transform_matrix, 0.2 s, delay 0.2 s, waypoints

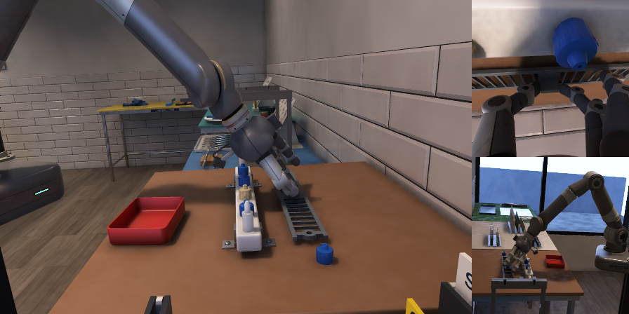R 647 313 44, 50 30 -81, -35 93 13, 30, tips 0 -28 176, 30 94 176, 0 25 178, -30 95 176. Camera 799 -387 296, -36 90 -25, 93 35 -5
matrix: -0.791 -0.353 0.500 0.647 -0.223 0.927 0.302 0.313 -0.570 0.127 -0.812 0.044; gripper: 0.030; thumb: 0.000 -0.028 0.176; index: 0.030 0.094 0.176; middle: 0.000 0.025 0.178; ring: -0.030 0.095 0.176

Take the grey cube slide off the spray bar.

matrix: -0.790 -0.354 0.500 0.646 -0.223 0.926 0.303 0.313 -0.571 0.128 -0.811 0.036; gripper: 0.015; thumb: 0.000 -0.009 0.169; middle: 0.000 -0.005 0.166; ring: -0.030 0.095 0.177
